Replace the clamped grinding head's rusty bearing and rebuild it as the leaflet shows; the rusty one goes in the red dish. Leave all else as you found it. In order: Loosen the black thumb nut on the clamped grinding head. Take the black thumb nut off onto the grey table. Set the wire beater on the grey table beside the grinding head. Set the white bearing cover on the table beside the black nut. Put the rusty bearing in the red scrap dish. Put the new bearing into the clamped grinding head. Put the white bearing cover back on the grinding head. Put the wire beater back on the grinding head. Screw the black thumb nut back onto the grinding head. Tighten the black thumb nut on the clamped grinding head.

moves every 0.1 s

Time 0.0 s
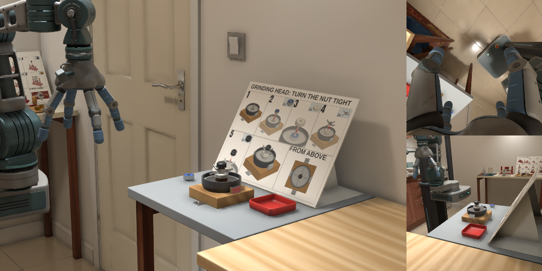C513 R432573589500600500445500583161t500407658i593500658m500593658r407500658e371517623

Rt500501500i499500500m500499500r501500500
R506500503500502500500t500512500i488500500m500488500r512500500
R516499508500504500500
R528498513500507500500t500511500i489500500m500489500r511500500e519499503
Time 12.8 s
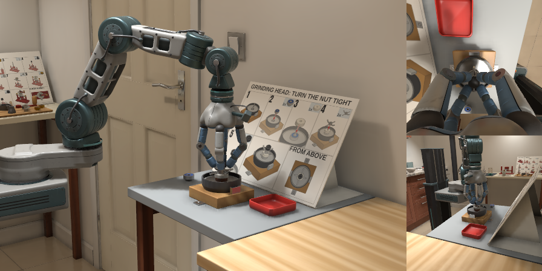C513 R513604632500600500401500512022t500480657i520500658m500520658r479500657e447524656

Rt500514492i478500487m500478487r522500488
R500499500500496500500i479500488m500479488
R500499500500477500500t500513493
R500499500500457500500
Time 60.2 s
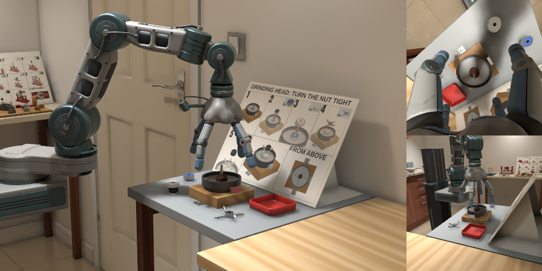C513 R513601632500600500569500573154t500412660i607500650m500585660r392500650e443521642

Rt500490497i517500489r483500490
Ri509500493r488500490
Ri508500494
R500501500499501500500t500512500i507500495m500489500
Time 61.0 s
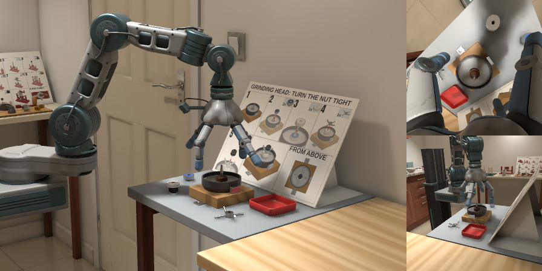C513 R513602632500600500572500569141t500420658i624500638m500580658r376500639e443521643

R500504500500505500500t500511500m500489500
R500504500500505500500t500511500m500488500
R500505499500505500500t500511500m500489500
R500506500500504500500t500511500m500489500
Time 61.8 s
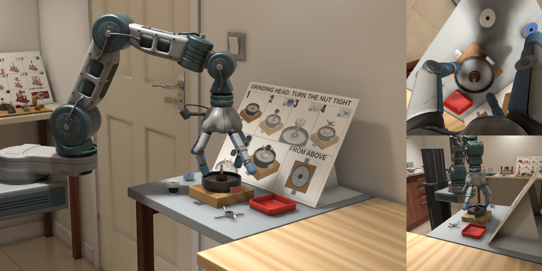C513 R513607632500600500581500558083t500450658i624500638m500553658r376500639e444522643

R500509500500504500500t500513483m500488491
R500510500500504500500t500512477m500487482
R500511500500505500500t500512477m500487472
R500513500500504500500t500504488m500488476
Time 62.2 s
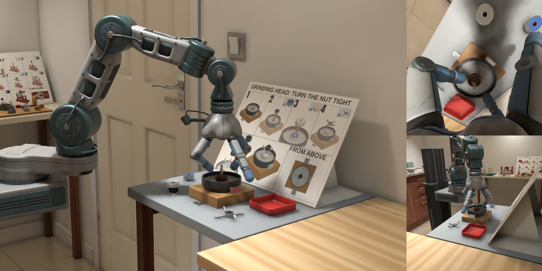C513 R513611632500600500584500554054t500465635i624500638m500538643r376500639e446522643

R500514500t500503493m500496488
R500515500t500501497m500497493
R500514500t500500499m500501501
R500511500t500502498i498500502m500497496r502500502
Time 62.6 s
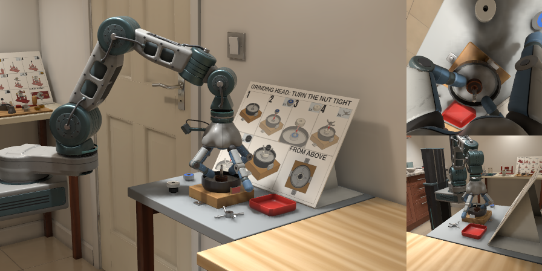C513 R513618632500600500585500552046t500468628i624500638m500533629r376500639e448524643

R500509500t500501500i500500499m500499499r500500499
R499507500
R500506500i501500499
R500504500
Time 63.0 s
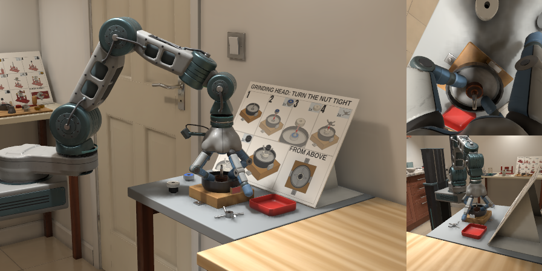C513 R513620632500600500585500552043t500469628i624500638m500531628r376500638e449524642

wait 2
Rt500505500m500495500
hold
Rt500505500m500495500
Rt500505500m500496500
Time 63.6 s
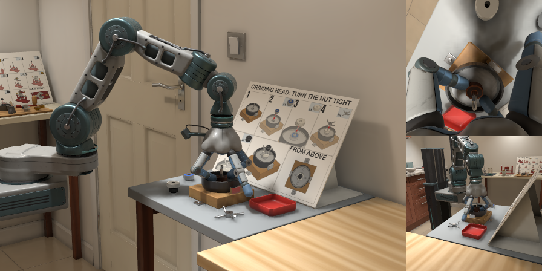C513 R513621632500600500585500552034t500474627i624500638m500527627r376500638e449524643

Rt500505501m500496501
Rm500496501
Rt500499500i499500501m500499500
Rt500501498i496500503m500497497r503500502
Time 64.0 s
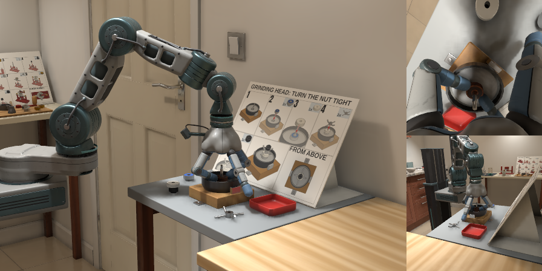C513 R513620632500600500585500552028t500478628i624500638m500524628r376500638e449524643

Rt500502496i493500506m500494494r506500506
Rt500503497m500495496r507500506
Rt500504498i493500505m500494497r507500505
Ri493500505r507500505
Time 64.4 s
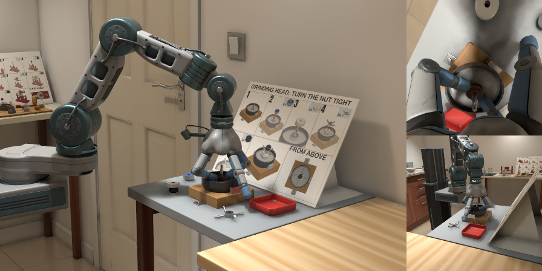C513 R513621632500600500585500552027t500477626i617500644m500523626r383500644e449524642

Ri493500505r507500505
Ri493500505m500495497r507500505
Ri493500505r507500505
R500499500i493500504r507500505
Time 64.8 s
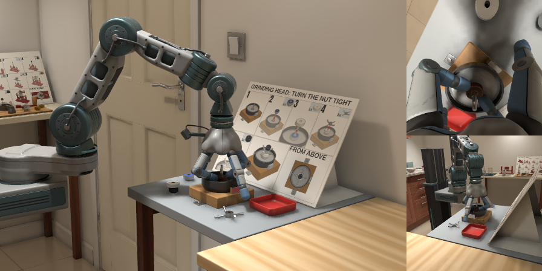C513 R513621632500600500585500552027t500478626i609500650m500523626r391500650e449524642

R500491500i493500504r507500504
R500482500i493500504
R500476500i493500503r502500501
R500475500r503500501
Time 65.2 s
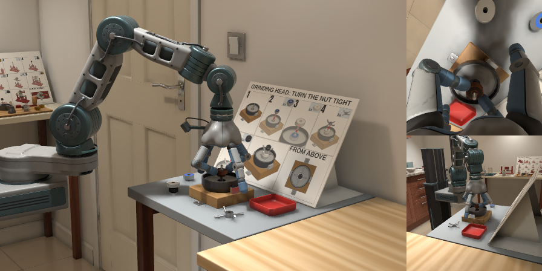C513 R513616632500600500585500552027t500478626i602500654m500524627r397500654e447523643

R500475500
R502476499
R511482493500504500500i499500501r504500502
R522489485500509500500
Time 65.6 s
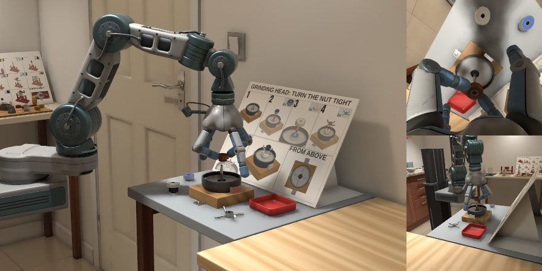C513 R515605631500600500586500551027t500478626i598500655m500524627r400500655e446522643

R533498478500514500500
R540506473500516500500
R543514471500517500500
R542519472500517500500
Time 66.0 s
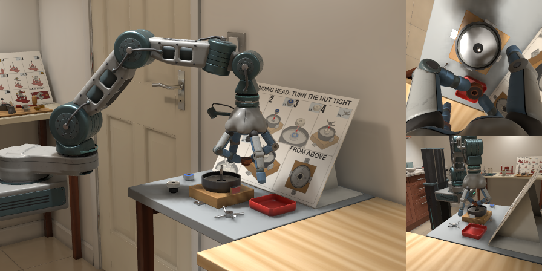C513 R530607621499600500595501531027t500478626i597500656m500524627r403500656e461534638

R535524476500515499500
R527527481499514499500
R517525488499511499500
R509520496500507499500
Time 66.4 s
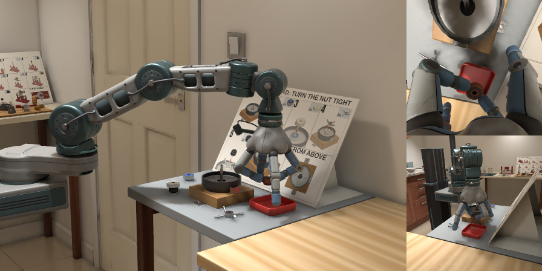C513 R542617613499600500599501511027t500478626i597500656m500524627r403500656e473552633

R503510499
R501503500
hold
R500500500
hold
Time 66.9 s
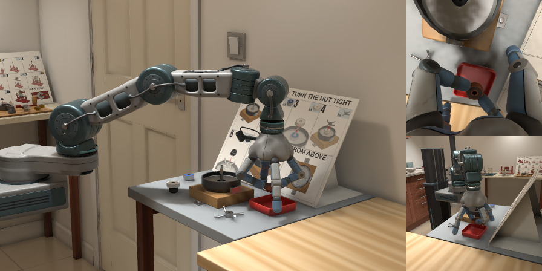C513 R543620613499600500600501508027t500478626i597500656m500524627r403500656e474553632

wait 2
Ri507500497m500494496r494500497
Rr493500497
Ri507500496r493500497
Ri507500496r493500496
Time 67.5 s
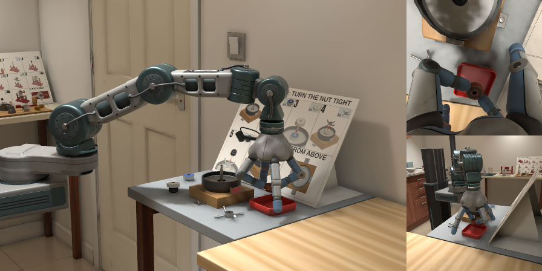C513 R543620613499600500600501508027t500478626i603500653m500523627r397500653e474553632

Rr495500497
Ri506500496
Ri505500497r496500497
Ri504500497r496500497
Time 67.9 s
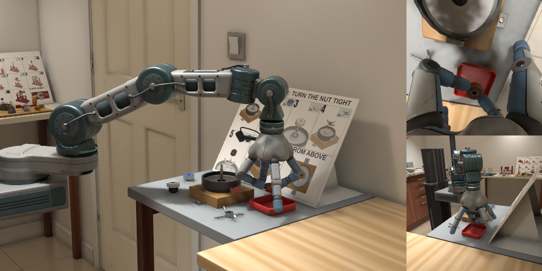C513 R543620613499600500600501508027t500478626i610500649m500523627r392500650e474553632

hold
hold
R500508500
R500516500
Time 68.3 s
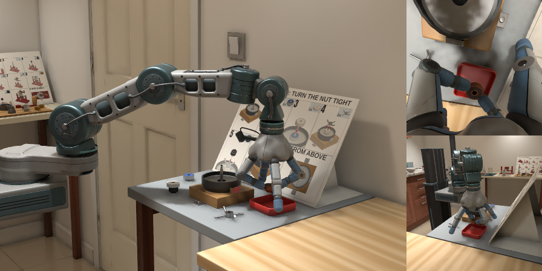C513 R543621613500600500600500508027t500478626i612500647m500523627r389500648e474553632

R500518500
R500514500500500499500
R500508500
hold
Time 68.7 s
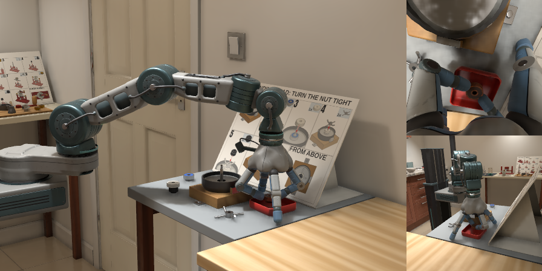C513 R543627613500600500600500508027t500478626i612500647m500523627r389500648e474554632

hold
hold
R500498500t500502499i503500498m500497498r497500498
Rt500500501i499500500m500500501r501500500
R500497500t500498500i499500500m500502500r501500500
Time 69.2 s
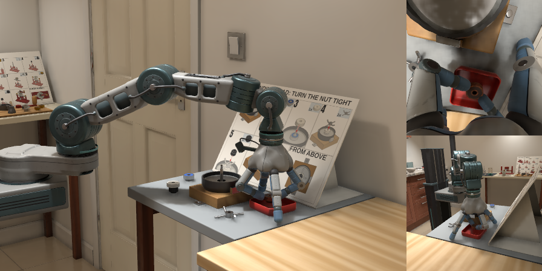C513 R543627613500600500600500508028t500477627i614500647m500524627r388500647e474554632

R500495500t500496499i499500501m500504499r501500501
R499487500t500495499m500504499
R498479502500497500500i504500498r496500498
R493473507500491500500t500497500i507500495r492500494
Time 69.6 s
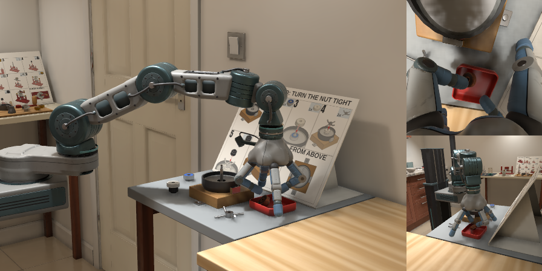C513 R543622613500600500600500510037t500472627i613500647m500528627r388500648e473552632

R488472514500485500500t500499500i508500493r491500493
R484472519500483500500t500499500i507500494r492500493
R481474522500482501500i505500495m500501500r494500495
R480477524500482501500i503500497e479472512
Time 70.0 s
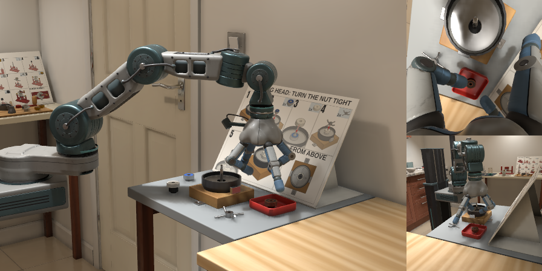C513 R536610620501600500595499533039t500471628i622500640m500529627r378500640e466540637

R479479526500482501500i502500498e477474511
R478481526500482501500r499500499
R477483527500482501500i501500499
R477485528500482500500
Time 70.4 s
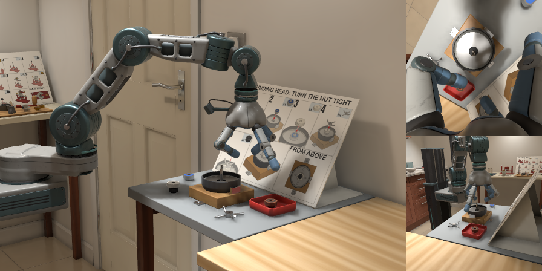C513 R527602631500600500583500556040t500470628i623500638m500530627r376500638e456529641

R476488528500482500500
R478492526500484501500
R481495523500486501500
R489498513500492501500
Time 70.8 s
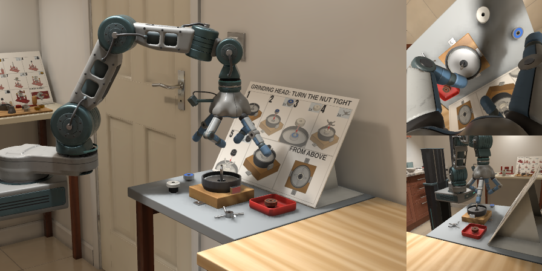C513 R518599641501600499567500574040t500470628i624500638m500530627r376500638e446522646

R496499504
hold
hold
hold
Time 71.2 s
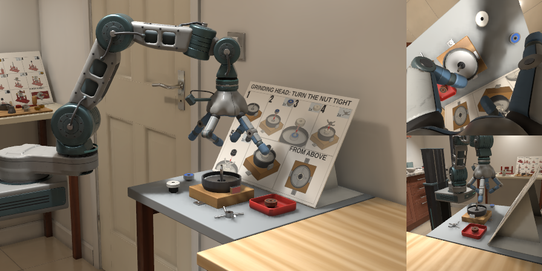C513 R517598642500600499565500576040t500470628i624500638m500530627r376500638e445522647

Rt500498504i499500501m500502504r501500501
Rt500486518i492500507m500514519r508500507
Rt500467529i481500514m500538531r519500514
Rt500448526i474500517m500553527r526500517
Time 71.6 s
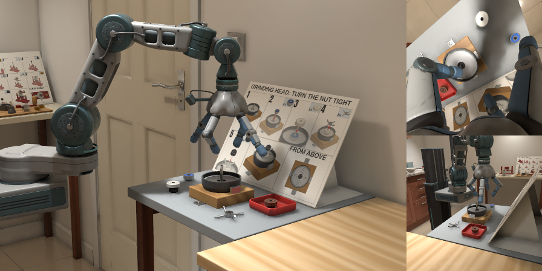C513 R517598642500600499565500576083t500448652i613500647m500551651r387500647e445522647

Rt500451512i476500513m500547514r524500513
Ri485500508m500529503
Rt500487498m500516498
Rt500496499
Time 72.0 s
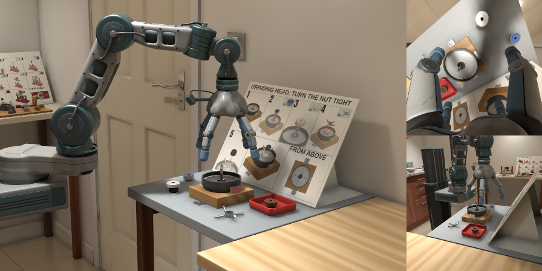C513 R517598642500600500565500576161t500407658i595500657m500590658r406500657e445522647

hold
R496500504500497500500t500512500i487500500m500489499r513500500
R490501512500494500500m500488500
R482503521500490500500t500511500m500489500r512500500
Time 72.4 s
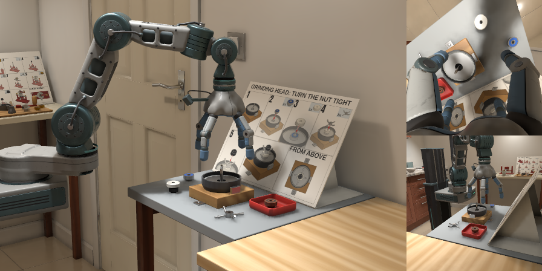C513 R514599645500600500561500579146t500418658i583500658m500582658r417500658e444521647

R476505528500487500500t500511500i490500500m500489500r511500500
R473508532500484500500t500511500i489500500m500489500r512500500
R472511534501483500500t500511500i489500500m500489500r512500500
R472514534501483501500t500511500i489500500m500489500r512500500
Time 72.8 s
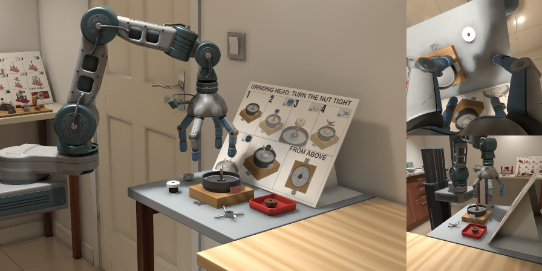C513 R502603659501600500541500591122t500430658i572500658m500571658r430500658e434518651

R472517532500483501500t500511500i489500500m500489500r512500500
R474519530500484500500t500511500i489500500m500489500r512500500
R478522526500486500500t500511500i489500500m500489500r512500500
R484521518500488500500t500512500i489500500m500489500r512500500
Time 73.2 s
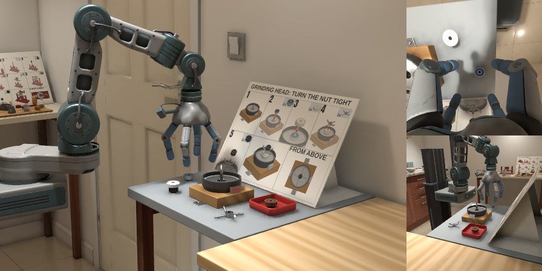C513 R492611670500600500520500598096t500444658i560500658m500558658r444500658e428516654

R491518510500491501500t500512500i489500500m500488500r512500500
R496512504500495501500t500512500i488500500m500488500r512500500
R499507501t500513500i488500500m500488500r512500500
Rt500513500i487500500m500487500r513500500
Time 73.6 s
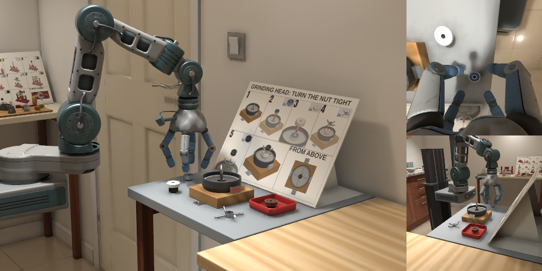C513 R490616672500600499513501599067t500459658i547500658m500545658r457500658e429516655

Rt500506500i487500500m500487500r512500500
Rt500505500i488500500m500494500r506500500
Ri494500500m500494500r504500500
Rt500503499i497500499m500496499r503500499
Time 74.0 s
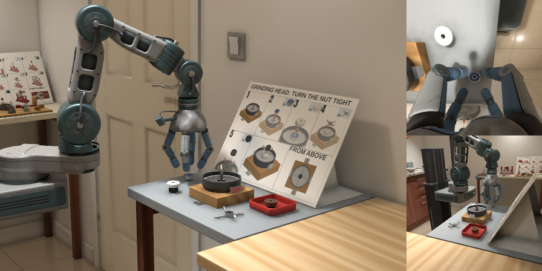C513 R490616672500600499513501599050t500466658i535500658m500535658r466500658e429516655

R500501500i498500500m500497500r501500500
R501509501t500501500r501500500
R501518501i499500500
R500520501501500500500
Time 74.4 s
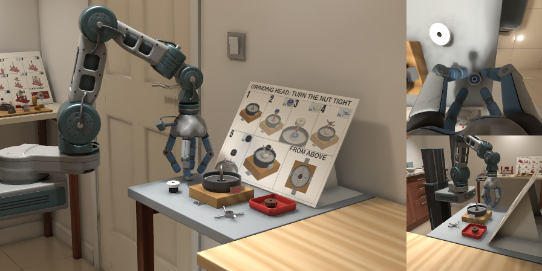C513 R490621672500600500513500599047t500467658i533500658m500533658r467500658e431517656

R500516500
R500508499500500499500
hold
hold
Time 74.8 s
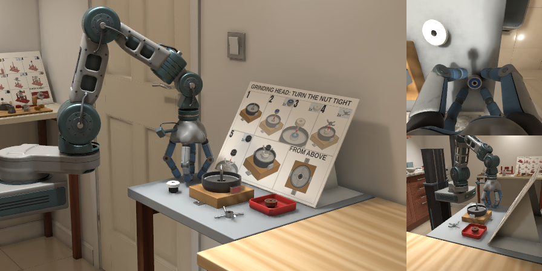C513 R490624672500600500513500599047t500467658i533500658m500533658r467500658e433517656

hold
hold
Rt500506500i495500500m500494500r505500500
hold
Rt500506500i495500500m500494500r505500500
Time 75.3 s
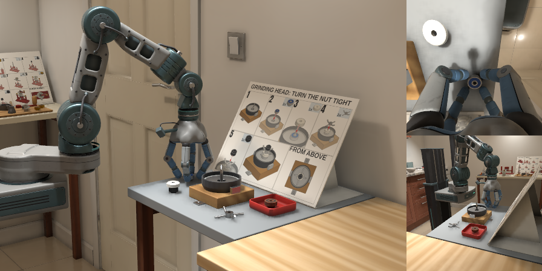C513 R490624672500600500513500599038t500472658i529500658m500529658r471500658e433517656

Rt500506500i495500500m500494500r505500500
Rt500506500i495500500m500494500r505500500
Rt500506500i495500500m500494500r505500500
Rt500501500i495500500m500498500r505500500
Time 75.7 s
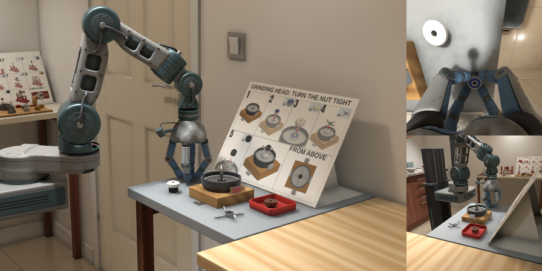C513 R490624672500600500513500599029t500477659i525500658m500525659r476500658e433517656

Rt500500499i499500500m500499499r505500500
Rt500504499i497500499m500494498r503500499
Rt500508497i492500497m500489496r507500497
Rt500510496i488500494m500486494r509500495
Rt500508497i490500496m500489495r508500496
Rm500489495
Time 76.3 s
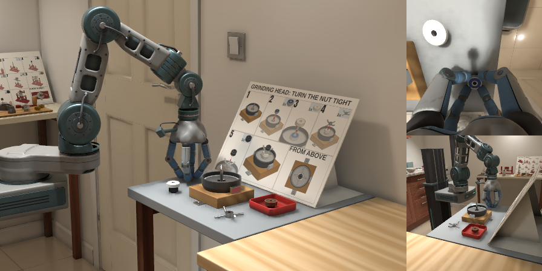C513 R490624672500600500513500599027t500478658i524500658m500524658r478500657e433517656

hold
hold
R500491500
R500480499i490500496m500488495r508500496
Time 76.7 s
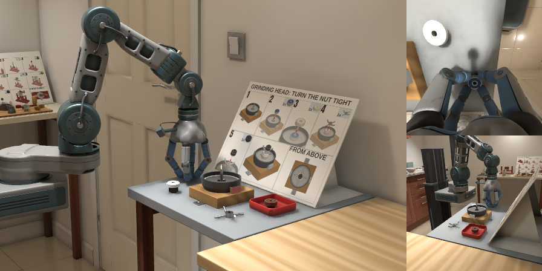C513 R491623672500600500513500599027t500478658i524500658m500524658r478500657e432517656

R504472492r509500496
R509469483t500509496i489500495m500487495
R515470472i488500495m500486494r510500496
R519472465r511500495
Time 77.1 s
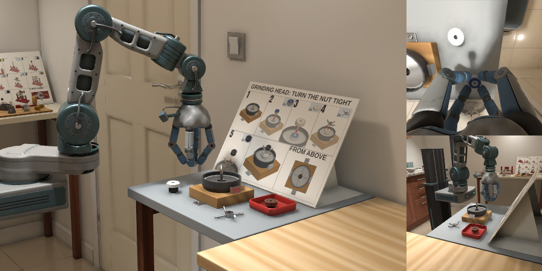C513 R494610666501600500513500599027t500478658i524500658m500524658r478500657e429516652

R521476460t500509496
R522479458
R523482458
R523485458
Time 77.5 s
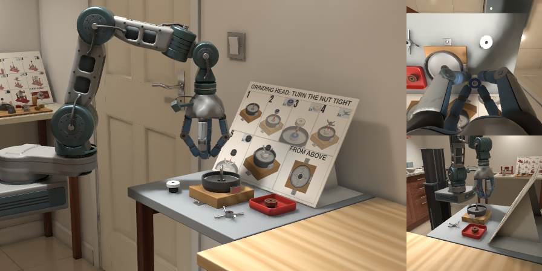C513 R504601649500600500513500599027t500478658i524500658m500524658r478500657e434518646

R522490460
R519494463
R514500473
R509504484
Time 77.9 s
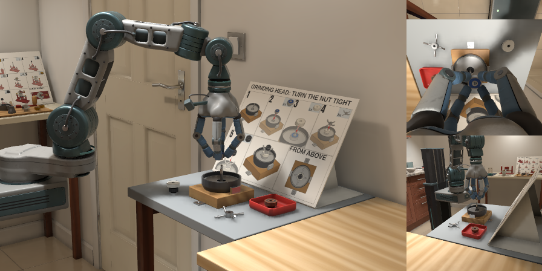C513 R512598634500600500513500599027t500478658i524500658m500524658r478500657e441521641

R505503493
hold
hold
hold
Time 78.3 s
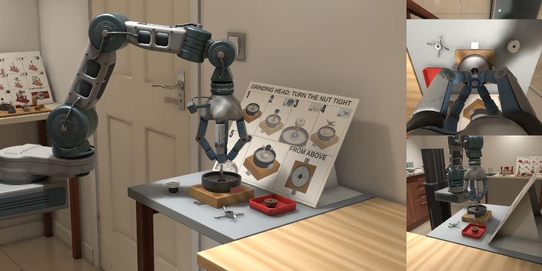C513 R513599632500600500513500599027t500478658i524500658m500524658r478500657e442521640

R500501500
R500503500
R500504500
R500505500
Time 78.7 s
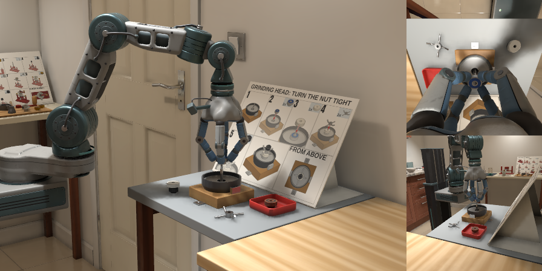C513 R513600632500600500513500599027t500478658i524500658m500524658r478500657e443521640

R499506500
R499506500
R500505500
R500505500
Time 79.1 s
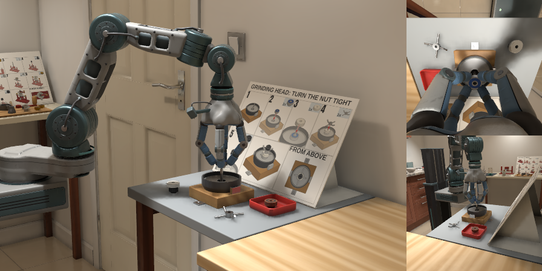C513 R513603632500600500513500599027t500478658i524500658m500524658r478500657e443522640

R500506500i487500494m501486494
R500506500
R500505501
R500505501
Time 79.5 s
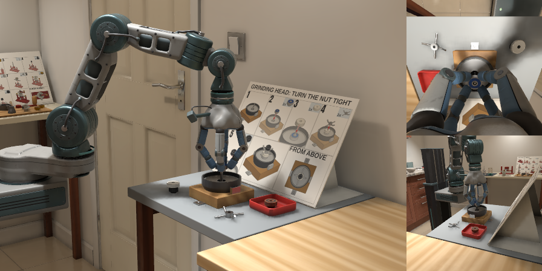C513 R513605632500600500513500599027t500478658i524500658m500524658r478500657e443522640

R500505500
R500506500
R500506500
R500506500
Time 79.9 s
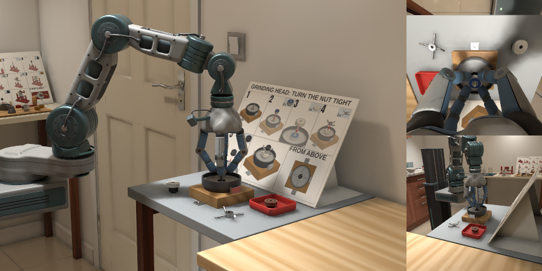C513 R513608632500600500513500599027t500478658i524500657m500524658r478500657e444522640

R500505500
R500505500
R500505500
R500506500
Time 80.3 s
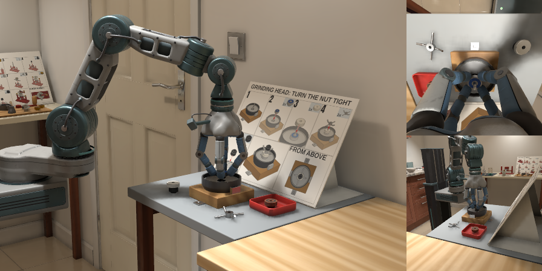C513 R513610632500600500513500599027t500478658i524500657m500524658r478500657e445523640

R500506500
R500506500
R500505500
hold
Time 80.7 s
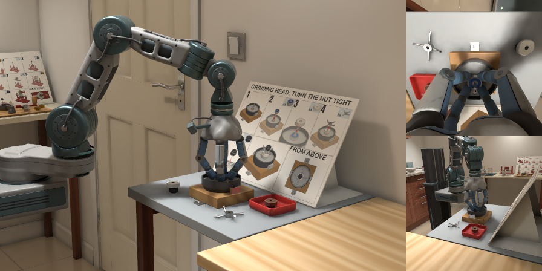C513 R513613632500600500513500599027t500478658i524500657m500524658r478500657e445523639

R500501500
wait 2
R500500500t500505498i494500497m501493497r505500498
R500499500t500499500i501500500m500499500r501500500
R500498500t500498500i502500500m500502500r498500500
